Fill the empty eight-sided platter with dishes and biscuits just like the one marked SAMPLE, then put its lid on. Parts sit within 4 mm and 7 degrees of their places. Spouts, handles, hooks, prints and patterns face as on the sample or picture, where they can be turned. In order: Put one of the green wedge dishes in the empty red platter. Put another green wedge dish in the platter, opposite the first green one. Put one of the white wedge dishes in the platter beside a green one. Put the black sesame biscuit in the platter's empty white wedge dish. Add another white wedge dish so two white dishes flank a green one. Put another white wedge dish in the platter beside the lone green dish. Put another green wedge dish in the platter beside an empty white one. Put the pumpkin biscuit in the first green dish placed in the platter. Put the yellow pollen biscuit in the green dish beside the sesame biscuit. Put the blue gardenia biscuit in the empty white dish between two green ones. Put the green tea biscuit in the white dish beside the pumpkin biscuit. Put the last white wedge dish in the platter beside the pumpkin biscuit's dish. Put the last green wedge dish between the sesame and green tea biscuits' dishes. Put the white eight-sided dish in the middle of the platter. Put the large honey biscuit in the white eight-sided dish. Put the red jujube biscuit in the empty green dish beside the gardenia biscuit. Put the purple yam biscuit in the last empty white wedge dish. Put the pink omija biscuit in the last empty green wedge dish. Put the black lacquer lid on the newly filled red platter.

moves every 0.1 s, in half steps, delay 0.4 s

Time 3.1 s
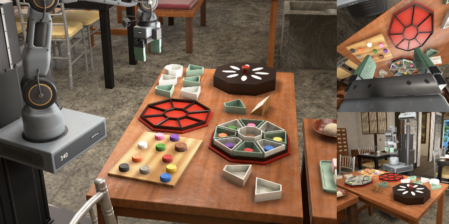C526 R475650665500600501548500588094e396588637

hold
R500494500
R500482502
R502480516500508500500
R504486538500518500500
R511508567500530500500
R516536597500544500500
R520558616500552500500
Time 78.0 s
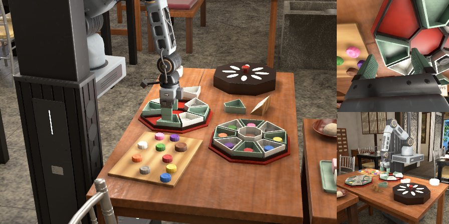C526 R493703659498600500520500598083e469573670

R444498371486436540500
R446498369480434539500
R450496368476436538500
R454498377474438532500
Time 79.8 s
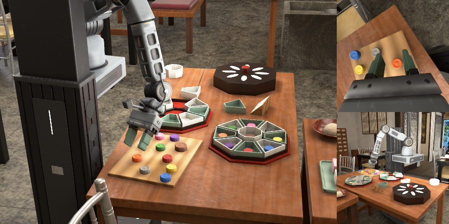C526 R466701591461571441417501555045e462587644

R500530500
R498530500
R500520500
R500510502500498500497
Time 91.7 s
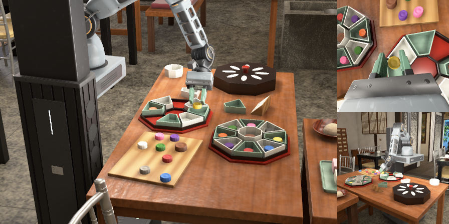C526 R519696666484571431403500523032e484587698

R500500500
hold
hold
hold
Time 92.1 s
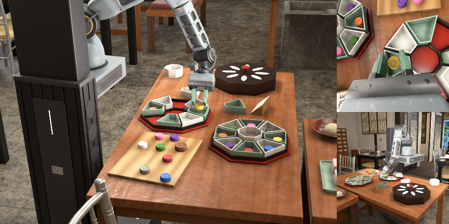C526 R520700672484571431403500523032e486591701

R499502504500502498500
R497504507
R497510505500502500500
R498518500
R500524500
R500526500
R500524500
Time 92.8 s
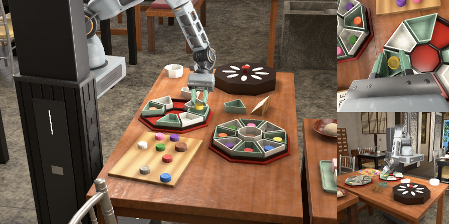C526 R520701673484571431403500524032e486592702

R502520500500500500504
R502514500
R502506500
hold
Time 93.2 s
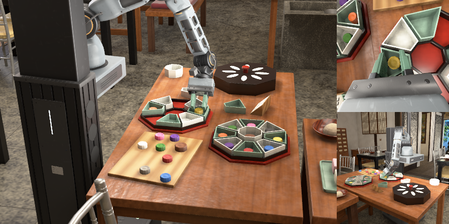C526 R520706673483571432403500524032e488595702

hold
R502500500
hold
hold
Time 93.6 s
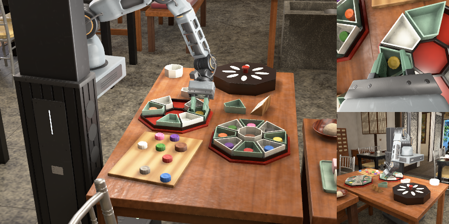C526 R520709673483571432403500524035e489598702

hold
R500500500
R498498500
R498490500
R498478500
R498456500
R497442495498500500509
R493450477500504500500
R487468452500506500500
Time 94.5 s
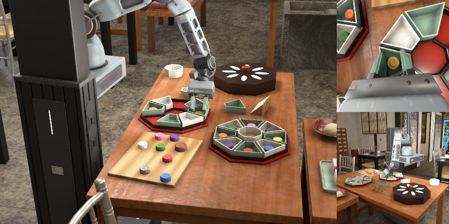C526 R520708673483571432403500524036e489597702

R478486421500508500500
R471496398500512500500
R465500383500514500500
R464500377498514500500
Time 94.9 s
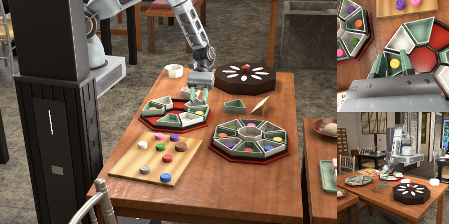C526 R519698671482571432403500525036e485589701

R462498377498512500500
R462498375500512500500
R464498375500514500500
R465500379498514500500
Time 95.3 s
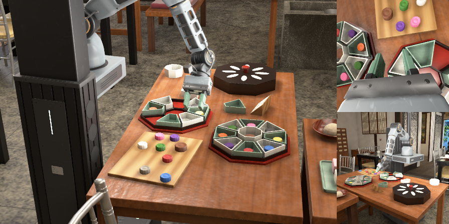C526 R513696650477571434406500533045e483586687

R465500379498512500500
R464500377500512500500
R466498376500514500500
R466498378498514500500
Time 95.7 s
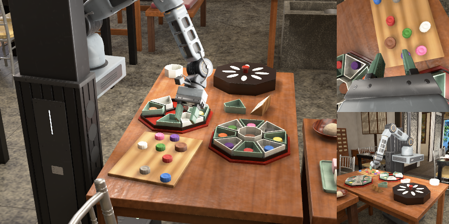C526 R505696623470571436410500543045e480587670

R466498378498512500500
R465500381500512500500
R469508390500512498500
R475516409498510498500
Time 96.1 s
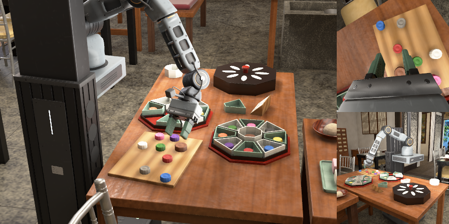C526 R498696596464571440414500552045e474592654

R485522442498506500500
R493524471
R500516490
hold
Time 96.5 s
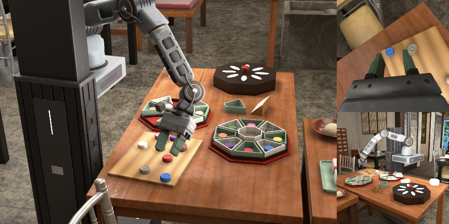C526 R491696571458571444420500560045e468601641

hold
hold
hold
R503502503500502500500
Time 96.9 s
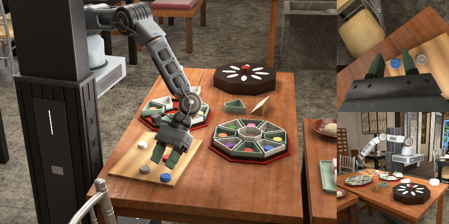C526 R488701562456571444421500562045e467609637

R505506505
R505516505
R502526502500500500497
R500532500
R498530500
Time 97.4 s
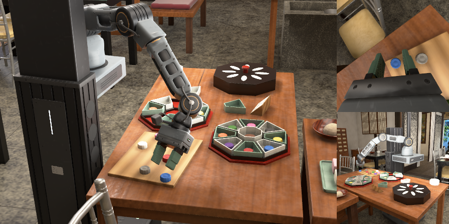C526 R489701562456571444422501562045e467610637

R500520500
R500510500502500500497
hold
R500500500500500500497
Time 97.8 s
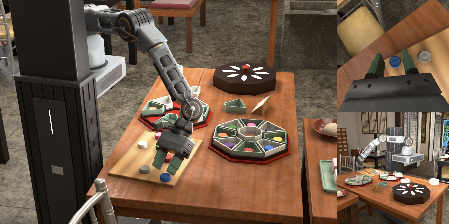C526 R489707563456571445422500562045e468614637

hold
R500500500500500500497
hold
R500500500500500500497
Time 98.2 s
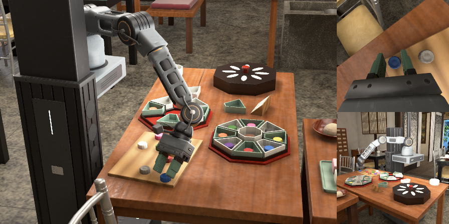C526 R489709563456571445422500562036e468617637

R500498500
R500490500
R500478502
R504456516
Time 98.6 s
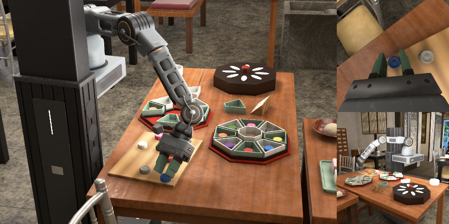C526 R489709563456571445422500563032e468617637

R506440536500504500500
R513446567500508500500
R520464596500510500500
R524484614500512500500
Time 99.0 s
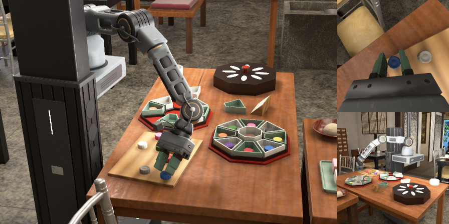C526 R489705563456571445422500562032e468614637

R526496625500512500500
R525502630500514502500
R525502630500514502500
R525502630500514500500
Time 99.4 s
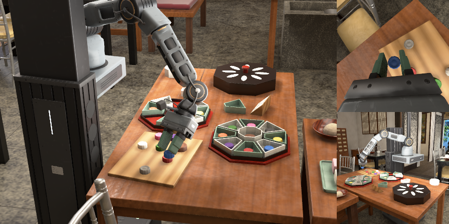C526 R492695579453571447425501567032e470601644

R527502629500514500500
R527502631502514500500
R526502632502514500500
R525502630500514500500
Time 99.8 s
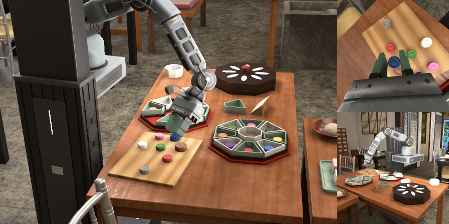C526 R498695607448570451432501573032e477594656

R526504625500514500500
R523512612502512500500
R517518595502510502500
R513524565502508502500
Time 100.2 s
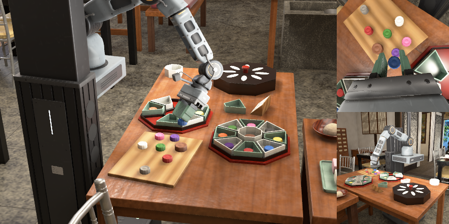C526 R503695635444571457440501580032e482592670

R507526533500504500500
R503518512
hold
hold
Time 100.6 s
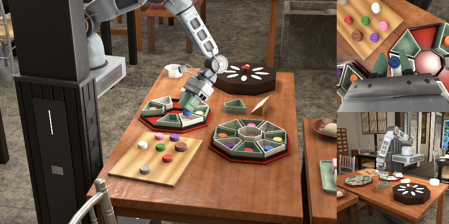C526 R507698657440570461446500584032e486594683

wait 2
R501502504502502500500
R500504508502504500500
R499510506
R500516502
